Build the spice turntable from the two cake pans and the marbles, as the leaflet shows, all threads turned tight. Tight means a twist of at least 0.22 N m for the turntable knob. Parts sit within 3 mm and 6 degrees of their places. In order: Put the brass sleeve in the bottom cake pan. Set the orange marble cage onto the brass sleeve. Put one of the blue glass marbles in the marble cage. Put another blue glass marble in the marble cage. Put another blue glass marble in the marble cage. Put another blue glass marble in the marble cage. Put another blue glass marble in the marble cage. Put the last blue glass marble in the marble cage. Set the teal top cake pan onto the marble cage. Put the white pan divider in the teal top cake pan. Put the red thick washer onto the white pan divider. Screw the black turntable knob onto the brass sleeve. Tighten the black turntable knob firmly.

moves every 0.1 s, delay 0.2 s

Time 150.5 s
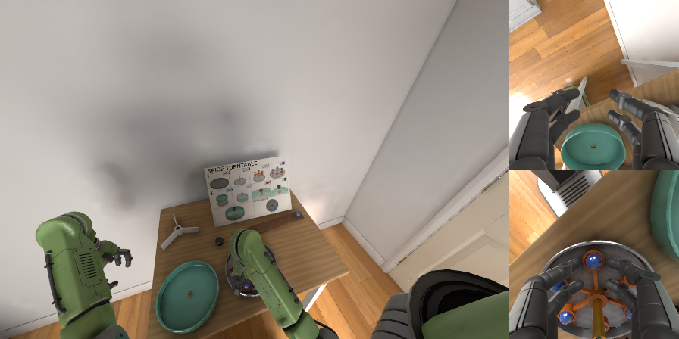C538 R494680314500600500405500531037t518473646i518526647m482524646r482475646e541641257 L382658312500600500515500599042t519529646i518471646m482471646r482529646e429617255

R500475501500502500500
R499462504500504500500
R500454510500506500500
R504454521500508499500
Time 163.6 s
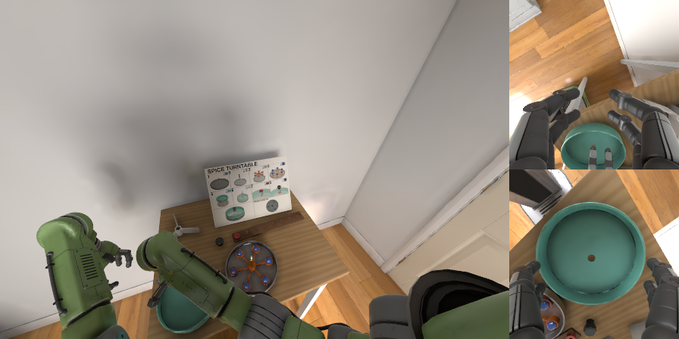C538 R440669305500600500405500532126t518417641i518583641m482584641r482417641e507625270 L383659312500600500515500599042t519529646i518471646m482471646r482529646e430617255

Rt500505502i500492503m500491504r500507503
Rt500499500i500505498m500505498r500495498
Rt500499500
Ri500505498
Rm500502499
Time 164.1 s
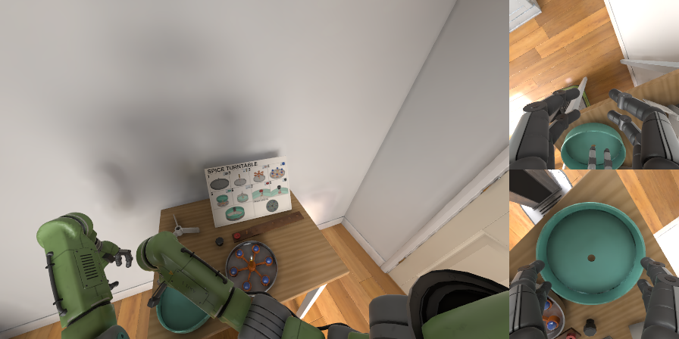C538 R440669305500600500405500532126t518421643i518576644m482576645r482424644e507625270 L383659312500600500515500599042t519529646i518471646m482471646r482529646e430617255

hold
hold
R500506500
R500513500
R500520499
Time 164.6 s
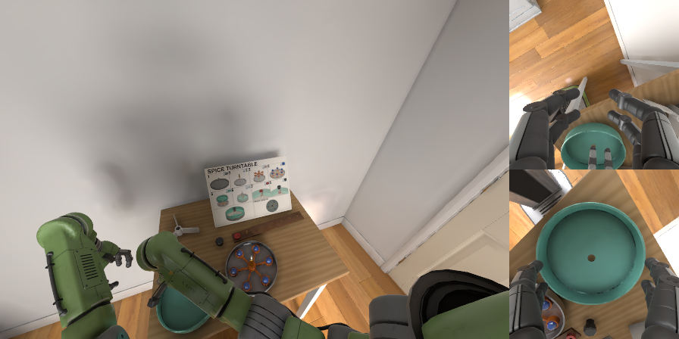C538 R440669305500600500405500532126t518419643i518581643m482581643r482419643e507625270 L383659312500600500515500599042t519529646i518471646m482471646r482529646e430617255

R501524499500499501500
R501524499
R501520499t500498498i500503498m500503498r500497498
R501514499t500492494i500508494m500508494r500492494
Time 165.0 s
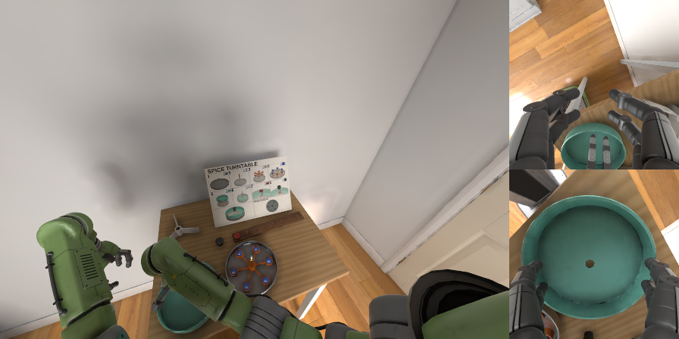C538 R440679305500600500405500531126t518419643i518581642m482581643r482419642e507629270 L383659312500600500515500599042t519529646i518471646m482471646r482529646e430617255

R502509499t500487490i500514491m500514491r500486491
R501504499t500483487i500518488m500518488r500482488
R501501500i500516489m500518488r500485491
Rt500491493i500513491m500516488r500490493
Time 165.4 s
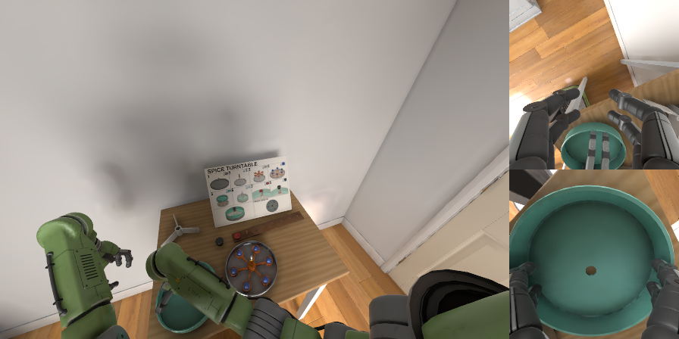C538 R440684305500600500405500531126t518409635i518590636m482590637r482409636e508632270 L383659312500600500515500599042t519529646i518471646m482471646r482529646e430617255

Rt500490492i500515489m500518486r500488492
Rt500488490i500517487m500520483r500486489
Rt500486489i500519485m500522481r500484487
Rt500484487i500520482m500524478r500482483
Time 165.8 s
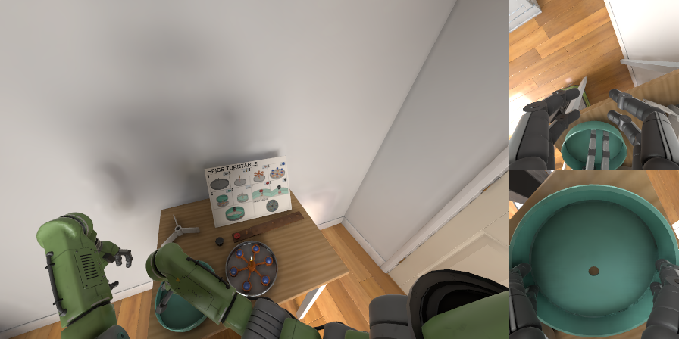C538 R440684305500600500405500531126t518408633i518592636m482591637r482408637e508632270 L383659312500600500515500599042t519529646i518471646m482471646r482529646e430617255

Rt500482486i500522480m500525475r500479480
R502494499t500481484i500523478m500527473r500478478
R503486499t500479482i500525474m500529470r500476475
R509475501t500478480i500527472m500530467r500475472
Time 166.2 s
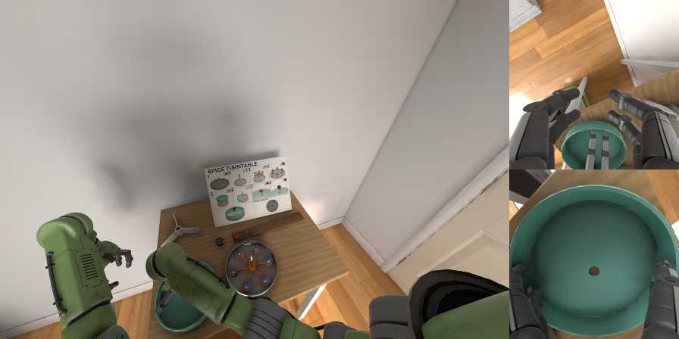C538 R440684305500600500405500531126t518408633i518592638m482591638r482409639e508632270 L383659312500600500515500599042t519529646i518471646m482471646r482529646e430617255

R518468504t500477479i500529469m500532465r500473470
R529464507t501476477i500530466m500533462r500474470
R536462510t501474475i500532464r500476472
R541464513t501473474i500532463r500477473
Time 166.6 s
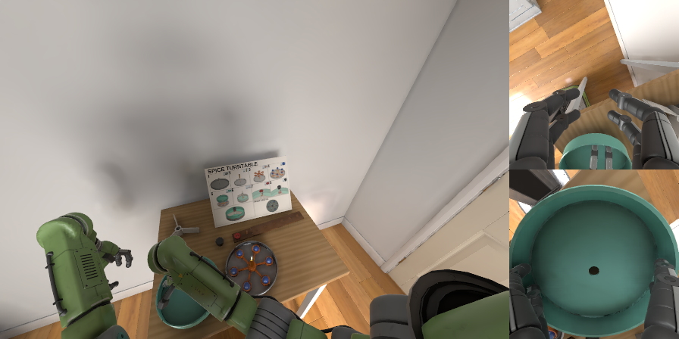C538 R445674306499600500405499531126t518408633i518591638m482591638r482409638e511630269 L383659312501600500515500599042t519529646i518471646m482471646r482529646e430617255

R543467516t501472474i500531464r500478474
R545472519t501472473i500530465r500478474
R547476521t501471472i500530466m500532463r500478474
R548483523i500529467r500478475
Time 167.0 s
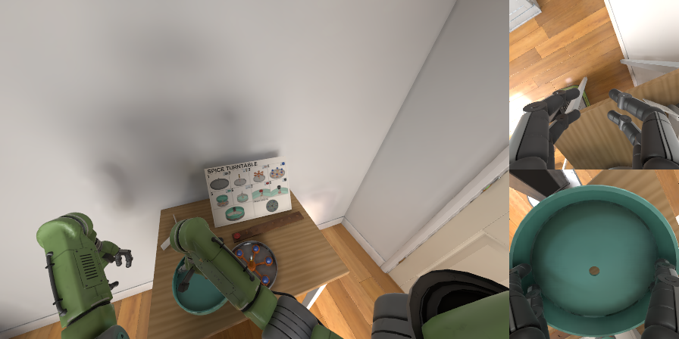C538 R461660312498600500405498531126t518408633i518592638m482591638r482409639e520625269 L382659312501600500515500599042t519529646i518471646m482471646r482529646e430617255

R549489524t501470471i500529468m500532464r500479475
R549497523t501470470i500528468r500479474
R547504521t501469470i500527469m500531465r500479475
R538508515t501469469i500527470r500479475
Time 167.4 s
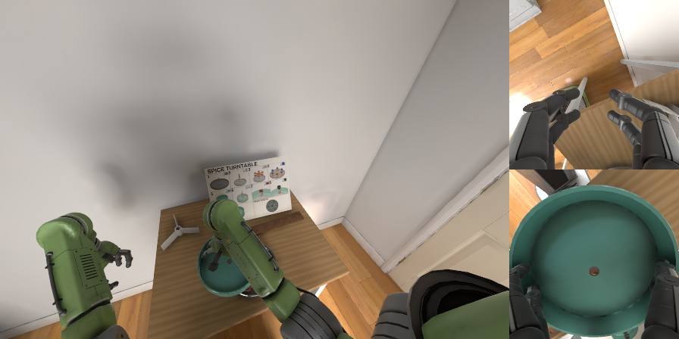C538 R481654321498600500405498531126t518408632i518591638m482591638r482408638e529619268 L382659312501600500515500599042t519529646i518471646m482471646r482529646e429617255

R527509508i500527470r500479475
R516506503t501470468i500527470m500532464r500480476
Ri500527471m500532465r500481476
R501499500500501499500t501470467i500526471m500532465r500481476
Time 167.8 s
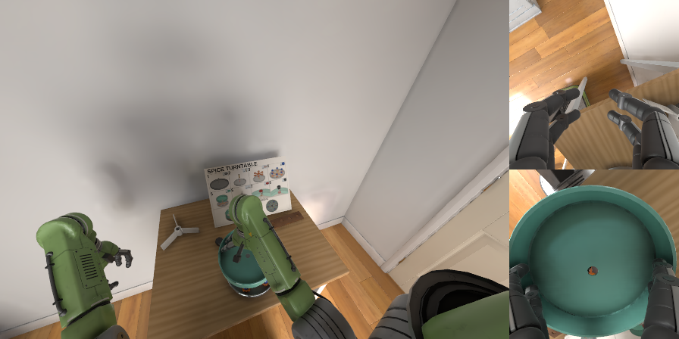C538 R495657327499600500405499531126t518406632i518590639m482589639r482407637e535621266 L382659312500600500515500599042t519529646i518471646m482471646r482529646e429617255

Ri500525472m500532465r500481476
Rt502470467i500525472m500532465r500481476
Ri500524473m500532466r500482477
Rt502471467i500525472m500532465r500482477
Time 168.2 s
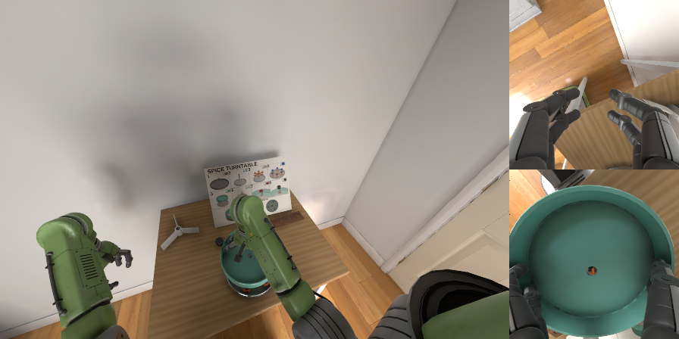C538 R495658327500600500405500532126t518405630i518588640m482588640r482405636e536621266 L382659312500600500515500599042t519529646i518471646m482471646r482529646e429617255

Rt502471468i500525472m500532466r500483478
Ri500526472m500532466r500483478
Rt502472469i500526472m500532466r500483478
Rt502472468i500526471m500532466r500484478
Rt502472469i500526472m500532467r500483478
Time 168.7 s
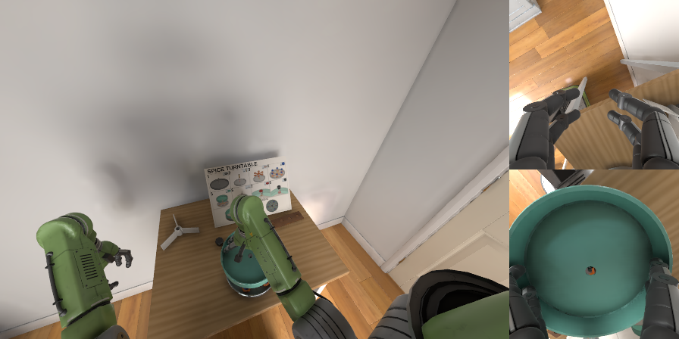C538 R495658327500600500405500532126t518403629i518586642m482586641r482404635e536621266 L382659312500600500515500599042t519529646i518471646m482471646r482529646e429617255

Rt502472469i500526471m500531467r500483478
Rt502472469i500526471m500531467r500484478
Rt502472469i500526471m500530468r500484478
Rt502472469i500526471m500530468r500484478
Rt502472469i500526471m500529469r500484478
Rt502472469i500526471m500529469r500484478
Rt502472469i500526471m500528470r500484478
Rt502472469i500526471m500527471r500484478
Rt502472469i500526471m500527471r500484478
Rt502472469i500526471m500527471r500484478
Rt502472469i500527471m500527471r500484478
Rt502472470i500527471m500527471r500484479
Ri500527471m500527471r500484479
Rt503473470i500527471m500528471r500484479
Ri500528470m500528470r500485479
Rt503473469i500528470m500528470r500485479
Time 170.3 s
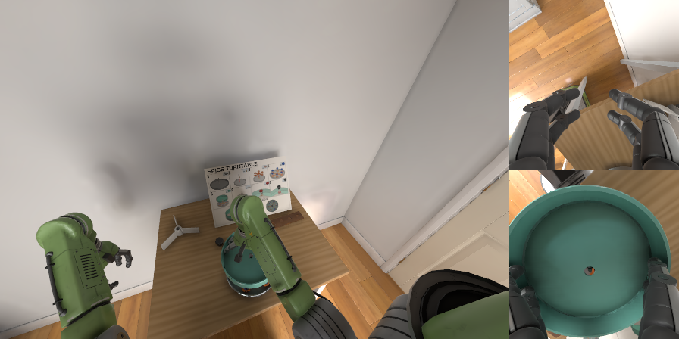C538 R495658327500600500405500532126t519402628i518585642m482584643r482402634e536621266 L382659312500600500515500599042t519529646i518471646m482471646r482529646e429617255

Rt502474469i500528470m500528470r500485479
Rt502473470i500528471m500528471r500485480
Ri500528470m500528470r500485479
Rt502473470i500528470m500528470r500485479
R502500499i500528471m500528471r500485480
R503506501t502474470i500528471m500528471r500485480
R503512502t502474469i500528470m500528470r500485479e501506500
R502514501t502473470i500528470m500528470r500485479e501506499
R502513499i500528470m500528470r500485479e502505498
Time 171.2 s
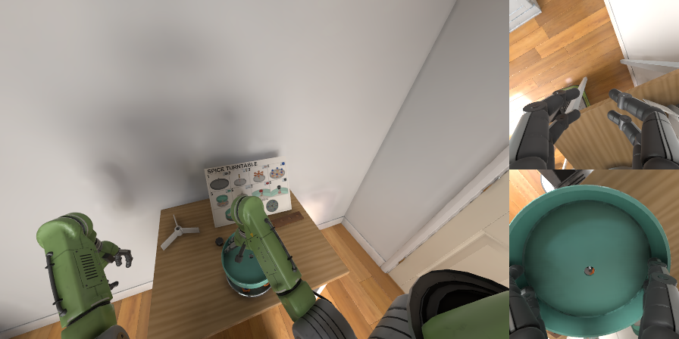C538 R496659327500600500405500532126t519402628i518585642m482584643r482402634e536622266 L382659312500600500515500599042t519529646i518471646m482471646r482529646e429617255

R501510499t502474470i500528470m500528470r500485479e501504498
R501507499t502474470i500528470m500528470r500485479e501502499
Rt502473470i500528470m500528470r500485479e500501499
Ri500528470m500528470r500485479
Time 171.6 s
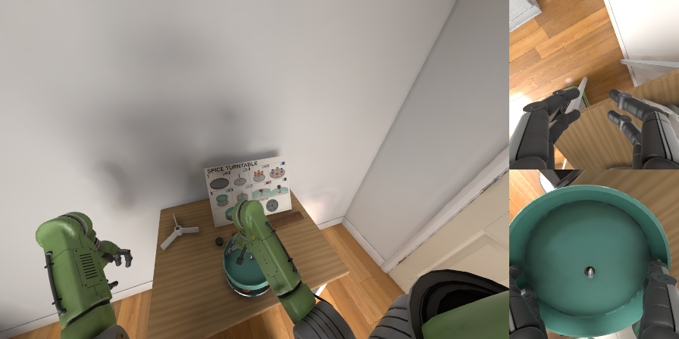C538 R496664328500600500405500532126t519402628i518585642m482584643r482402634e536623265 L382659312500600500515500599042t519529646i518471646m482471646r482529646e429617255

R501505499t502474470i500528470m500528470r500485479
Rt502474470i500528470m500528470r500485479
Rt502474470i500528470m500528470r500485479
Rt502473470i500528470m500528470r500485479
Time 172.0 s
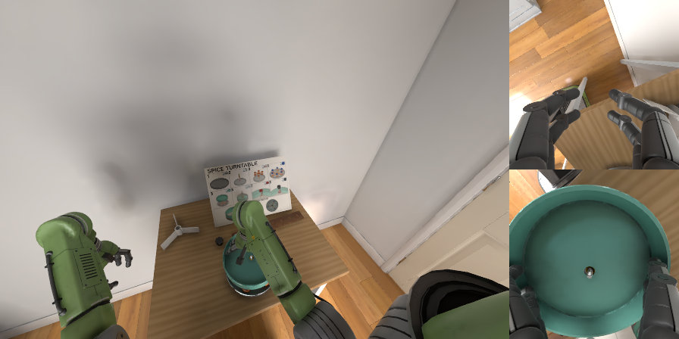C538 R496664328499600500405499532126t519402628i518585642m482584643r482402634e536623266 L382659313500600500515500599042t519529646i518471646m482471646r482529646e429617256

Rt502473470i500528470m500528470r500485479
Rt502474470i500528470m500528470r500485479
Rt502474470i500528470m500528470r500485479
Rt502474470i500528470m500528470r500485479
Rt502474470i500528470m500528470r500485479
Rt502474470i500528470m500528470r500485479
Rt502474470i500528470m500528470r500485479
Ri500528470m500528470r500485479
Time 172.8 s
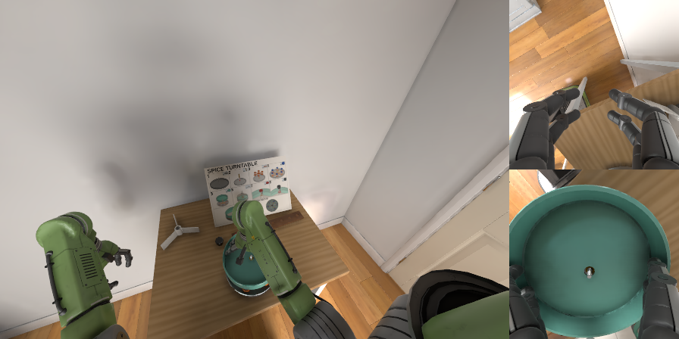C538 R496664328499600500405499532126t519402628i518585643m482584643r482402634e536623266 L382659313500600500515500599042t519529646i518471646m482471646r482529646e429617256

Rt502474470i500528470m500528470r500485479
R502503499t502474470i500528470m500528470r500485479
R502500499t501474470i500528470m500528470r500485479
R501498499t501474470i500528470m500528470r500485479
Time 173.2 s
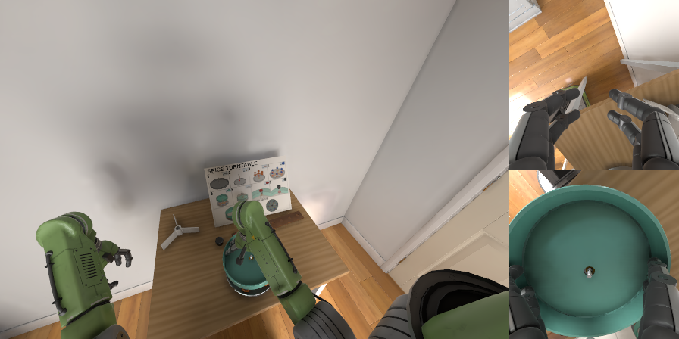C538 R496664328499600500405499532126t519402628i518585643m482584643r482402634e536623266 L382659313500600500515500599042t519529646i518471646m482471646r482529646e429617256

R501497499t501474470i500528470m500528470r500485479
R500498499t501474470i500528470m500528470r500485479
R500500498t501474470i500528470m500528470r500485479
R500502498t501474470i500528470m500528470r500485479
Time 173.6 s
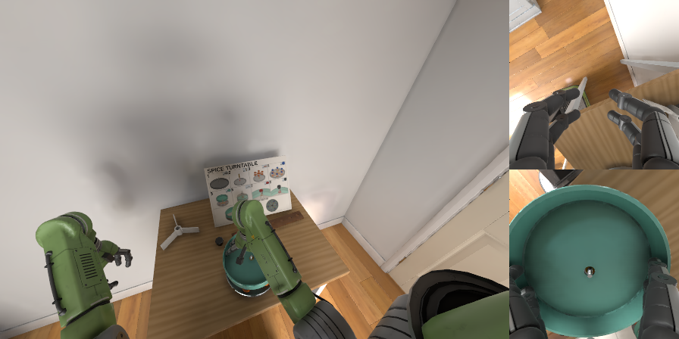C538 R496664328500600500405500532126t519402628i518585642m482584643r482402634e536622265 L382659312500600500515500599042t519529646i518471646m482471646r482529646e429617255

R501503499t501474470i500528470m500528470r500485479
R501503500t501474470i500528470m500528470r500485479
Rt501474470i500528470m500528470r500485479
Rt501474470i500528470m500528470r500485479
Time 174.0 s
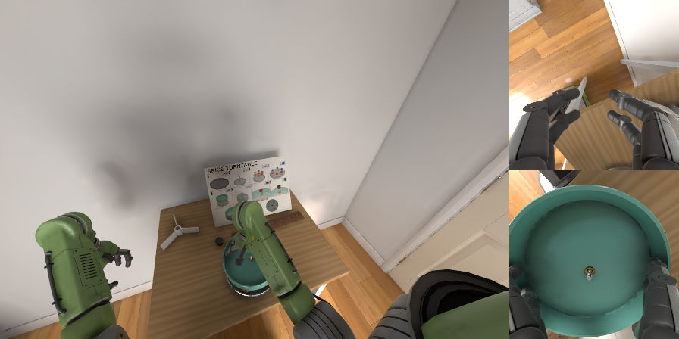C538 R496665328500600500405500532126t519402628i518585642m482584643r482403634e536624266 L382658312500600500515500599042t519529646i518471646m482471646r482529646e429617255

Rt501474470i500528470m500528470r500485479
Rt501474470i500528470m500528470r500485479
Rt501474471i500528471m500528471r500485480
Rt501474471i500528471m500528471r500485480
R501499499t501474471i500528471m500528471r500485480
Rt501474470i500528470m500528470r500485479
Rt501474470i500528470m500528470r500485479
R501501499t501474470i500528470m500528470r500485479
R501508499t501474470i500528470m500528470r500485479
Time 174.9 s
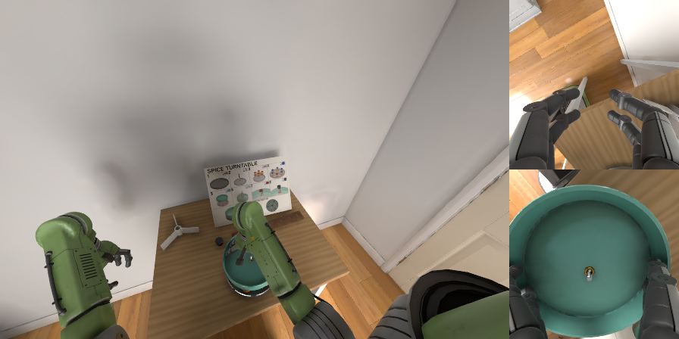C538 R496665328500600500405500532126t519402628i518585642m482584643r482402634e536624265 L382659312500600500515500599042t519529646i518471646m482471646r482529646e429617255

R501515499t501474470i500528470m500528470r500485479
R501519499t501474470i500528470m500528470r500485479
R501518499t500494498i500501496m500501496r500496493
R501513499t500507508i500497499m500498499r500505500
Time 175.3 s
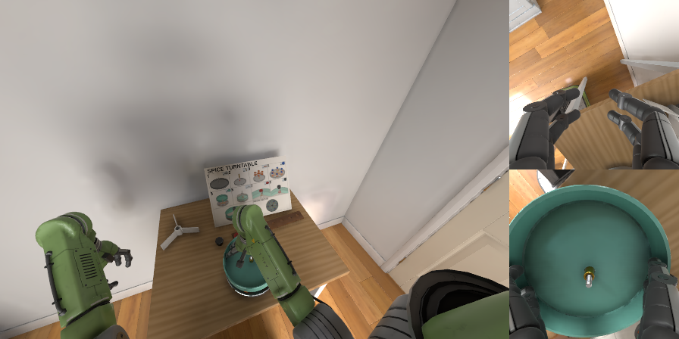C538 R496670328500600500405500532126t519402628i518585642m482584643r482403634e536626265 L382659312500600500515500599042t519529646i518471646m482471646r482529646e429617255

R501508499t500512511i500497500m500497500r500509504
Rt500510508i500497502
Rt500510507r500506503
R501500499t500505504r500507505
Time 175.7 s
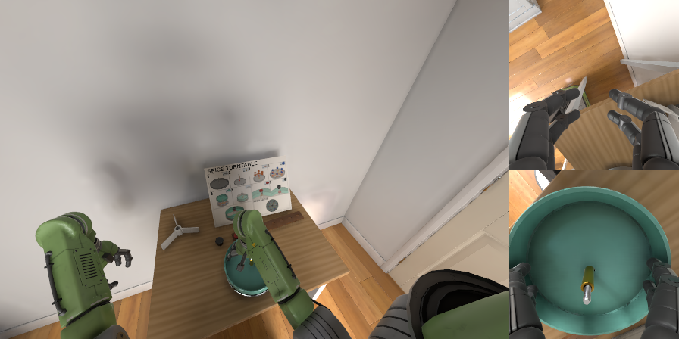C538 R496675328500600500405500532126t519409636i518582642m482582642r482409636e537629265 L382659312500600500515500599042t519529646i518471646m482471646r482529646e429617255

Rt500505503
Rt500505503r500506504
R501496499t500508503i500488504m500488505r500512505 L503499502
R501489499t500499500i500499500m500499500r500503502 L507500509501499501500
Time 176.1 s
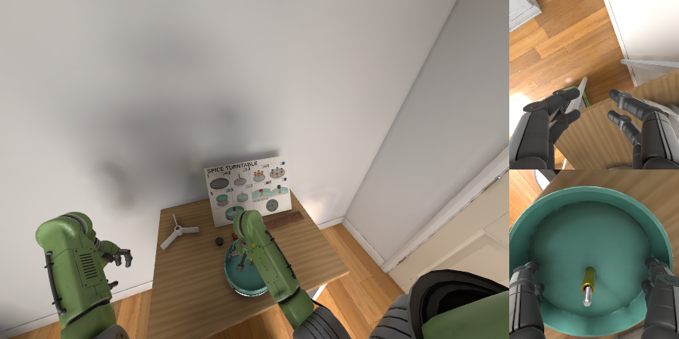C538 R496675328500600500405500532126t519417641i518581643m482581643r482416641e537629265 L382659312500600500515500599042t519529646i518471646m482471646r482529646e429617255

R503482501t500499500i500502499m500502499 L512502520501498501500
R506477505r500497499 L518503532500497500500
R512478512t500501501 L523504540500496500500
R522483523 L527505545500495500500
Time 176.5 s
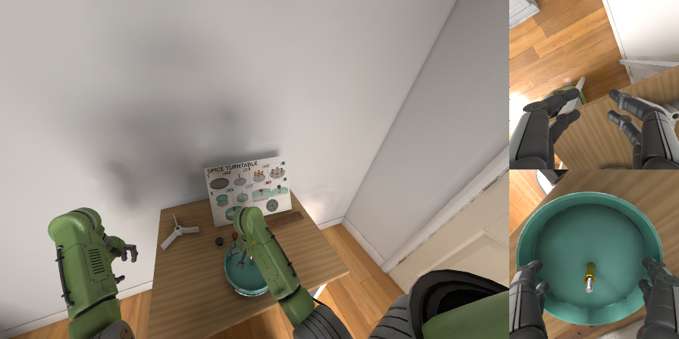C538 R497669329500600500405500532126t519419643i518580644m482579643r482420643e537626266 L387660321500600500512500599042t519529646i518471646m482471646r482529646e429618260

R530488532 L528506547501495500500
R534492536 L528506547501496500500
R535493536 L528506546501496500500
R534493536e503487524 L528506546501495500500
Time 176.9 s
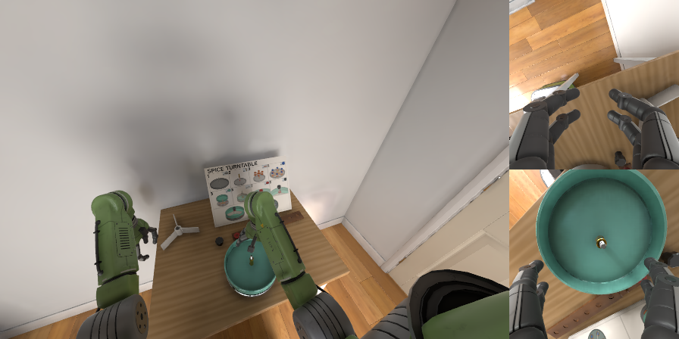C538 R506664339499600499405500532126t519419643i518580643m482580643r482420643e537623270 L397662337500600499506501600042t519529646i518471646m482471646r482529646e430618269

R534493536e504487527 L528506545501495500500e503498520
R533493536 L527506543501496500500
R532493536 L523505538501496500500
R530493534 L517503528
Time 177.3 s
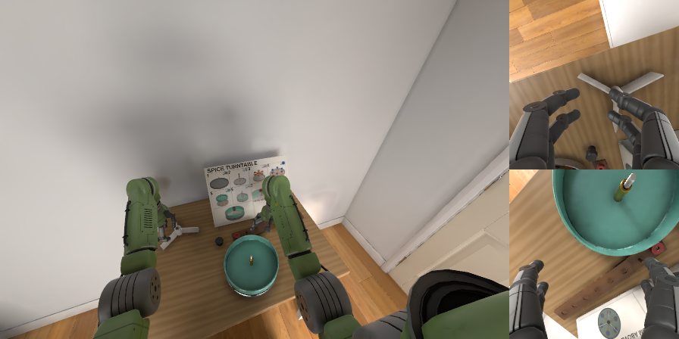C538 R522660356499600499405500532126t519419643i518580643m482580643r482419643e539616283 L409665359500600499499501600042t519529646i518471646m482471646r482529646e432615286

R527495528 L510503516501498500500
R519496519 L505500507
R511497511
R505498504
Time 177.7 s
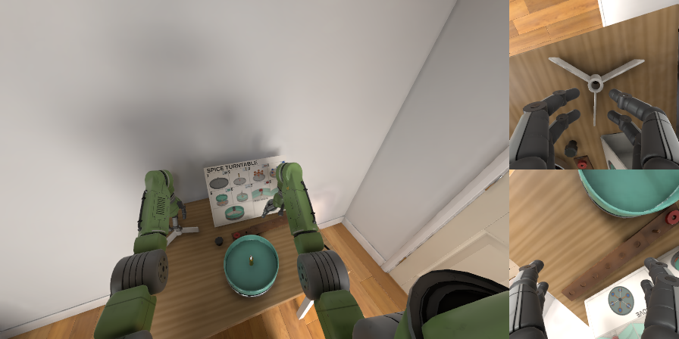C538 R532658367499600499405500532126t519419643i518580643m482580643r482419643e541613291 L414666367500600499496501600042t519529646i518471646m482471646r482529646e433612292

hold
hold
R500499499
hold
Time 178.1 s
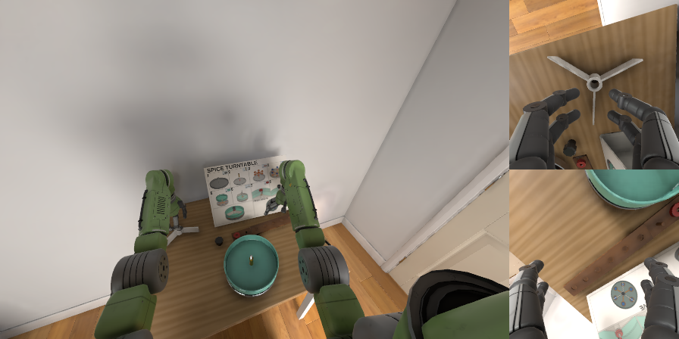C538 R534658370500600500405500532126t519419643i518580643m482580643r482419643e542612295 L415666367500600500496500600042t519529646i518471646m482471646r482529646e433612293

hold
L500499498
hold
hold
R499499498
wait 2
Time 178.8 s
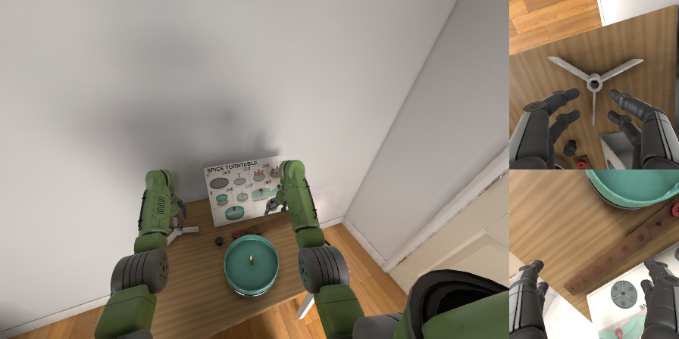C538 R534658370500600500405500532126t519419643i518580643m482580643r482419643e542612295 L414666367500600500496500600042t519529646i518471646m482471646r482529646e433612292

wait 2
Rt500502501i500499501m500499501r500502501
Rt500504502i500496502m500496502r500504502
Rt500505503i500494503m500494503r500506503
Rt500505503m500495503r500505503
hold
Rt500501500
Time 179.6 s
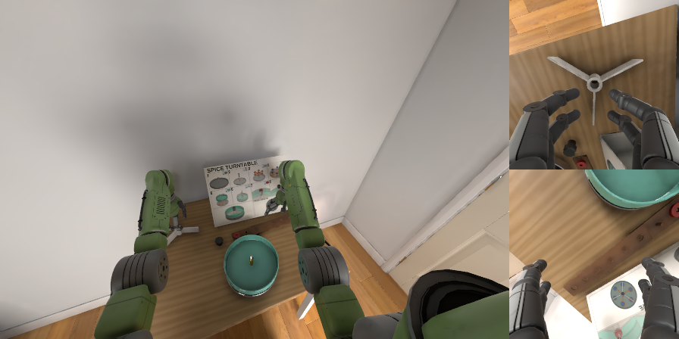C538 R534658370500600500405500532126t519424646i518576645m482576645r482424645e542612294 L414666367500600500496500600042t519529646i518471646m482471646r482529646e433612292

hold
Rm500499500
Rt500505500i500494500m500495500r500505500 L500503499
Rt500510500i500489500m500490500r500510500 L500511499
Rt500506502i500491503m500491503r500509503 L500519499
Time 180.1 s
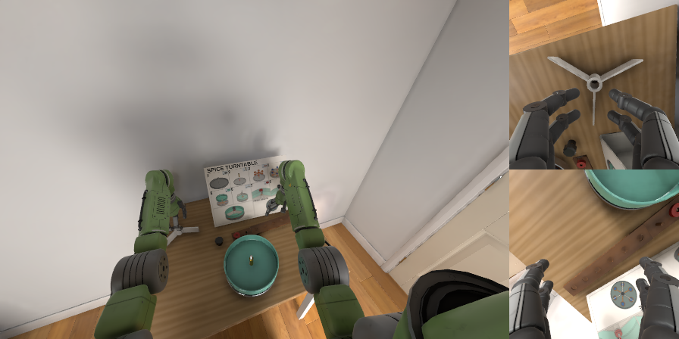C538 R534658370500600500405500532126t519426646i518574646m482574647r482426647e542612294 L414666367500600500496500600042t519529646i518471646m482471646r482529646e433612292

Rt500499500i500499500m500500499r500499500 L500524499
Rt500501499i500498499m500498499r500502499 L500524499t500496500i500504500m500504500r500496500
Rt500502499i500498499m500499498r500500498 L500518499t500495500
Rt500504500m500497500r500502499 L500511499i500504500m500505500r500495500
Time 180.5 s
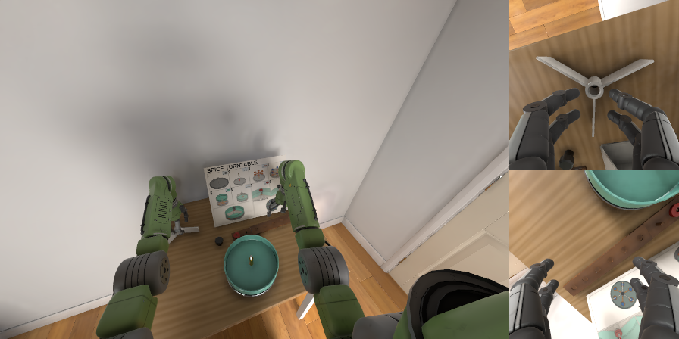C538 R534658370500600500405500532118t519432647i518566648m482566648r482433648e542612294 L414675367500600500496500600042t519529646i518471646m482471646r482529646e433615292

Rt500506502i500491502m500491502r500507502 Lt500495500i500504500m500504500r500496500
Rt500517502i500474502m500474502r500525503 Lt500496500i500504500m500504500r500496500
Rt500500499i500500499m500501500r500500499 Li500504500m500504500r500496500
Ri500509498r500494498 Lt500495498i500507498m500507498r500493498
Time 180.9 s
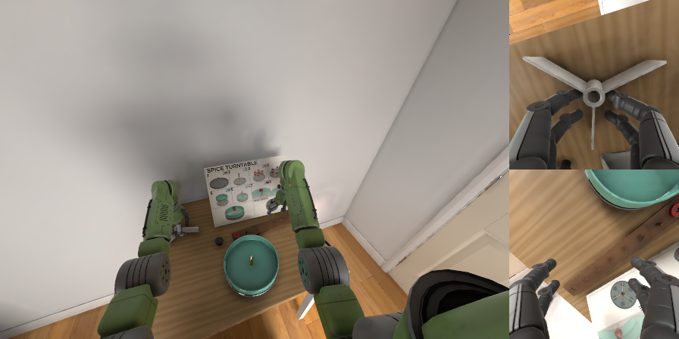C538 R534658370500600500405500532097t519442648i518554648m482555648r482443649e542612294 L414679368500600500496500600029t519522646i518477646m482477646r482523646e433616292

R500499499m500514498 Lt500487495i500519493m500519493r500481493
Lt500480491i500529487m500527487r500473487
L500499498t500483493i500525489m500519491r500481491
Lt500484495i500522492m500507498r500492498
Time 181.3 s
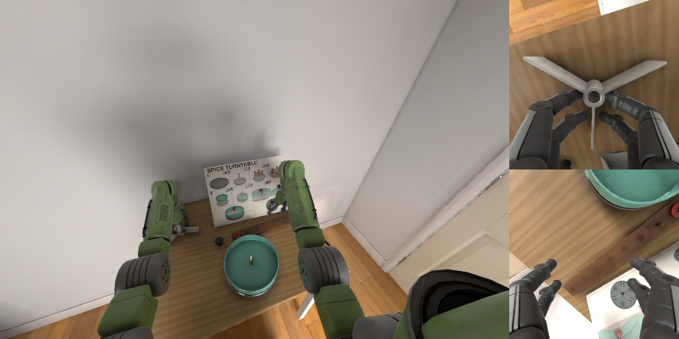C538 R534658370500600500405500532109t519437646i518562647m482562647r482438647e542612294 L414679367500600500496500600025t519520646i518479646m482489642r482511642e433616292

Lt500487496i500518494m500503500r500497500
Lt500489497i500516495m500501501r500499501
Lt500491497i500513496m500499501r500502501
Rt500503500i500498500m500499500r500501500 Lt500495498i500508498m500495502r500506502
